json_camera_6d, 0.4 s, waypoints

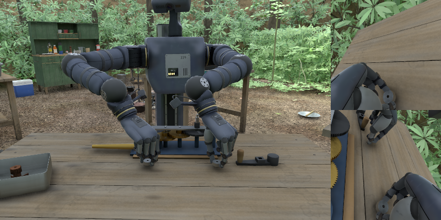R -52 146 719, 1 96 28, 81 15 -57, 9, tips 15 30 124, 16 63 125, 6 44 68, -10 40 60, -21 40 54. L 149 146 711, 1 96 28, -61 -22 76, 8, tips 15 -30 124, 16 -63 125, 6 -44 67, -10 -40 59, -21 -40 53. Base. Camera 360, -1 -96 -27
{"right": {"position": [-0.052, 0.146, 0.719], "rotation": [0.589, -0.232, 0.774, 0.808, 0.155, -0.568], "gripper": 0.009, "thumb": [0.015, 0.030, 0.124], "index": [0.016, 0.063, 0.125], "middle": [0.006, 0.044, 0.068], "ring": [-0.010, 0.040, 0.060], "little": [-0.021, 0.040, 0.054]}, "left": {"position": [0.149, 0.146, 0.711], "rotation": [-0.793, 0.179, -0.582, -0.609, -0.217, 0.763], "gripper": 0.008, "thumb": [0.015, -0.030, 0.124], "index": [0.016, -0.063, 0.125], "middle": [0.006, -0.044, 0.067], "ring": [-0.010, -0.040, 0.059], "little": [-0.021, -0.040, 0.053]}, "base": [0.000, 0.000, 0.000]}

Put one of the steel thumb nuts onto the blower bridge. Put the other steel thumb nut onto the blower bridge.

{"right": {"position": [-0.061, 0.105, 0.733], "rotation": [0.405, -0.256, 0.878, 0.914, 0.102, -0.392], "gripper": 0.000, "thumb": [0.016, 0.046, 0.119], "index": [0.018, 0.048, 0.120], "middle": [0.006, 0.044, 0.064], "ring": [-0.010, 0.042, 0.056], "little": [-0.021, 0.040, 0.052]}, "left": {"position": [0.150, 0.112, 0.720], "rotation": [-0.640, 0.219, -0.737, -0.769, -0.172, 0.616], "gripper": 0.000, "thumb": [0.017, -0.047, 0.119], "index": [0.018, -0.047, 0.120], "middle": [0.006, -0.044, 0.064], "ring": [-0.010, -0.041, 0.057], "little": [-0.021, -0.041, 0.051]}, "base": [0.000, 0.000, 0.000]}
